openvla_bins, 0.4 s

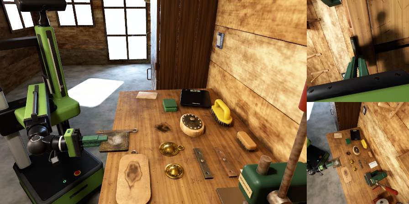R -199 158 766, 99 -5 11, 0 89 46, 7. Camera 495, 0 -89 -46

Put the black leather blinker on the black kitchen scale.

128 109 118 128 128 128 0
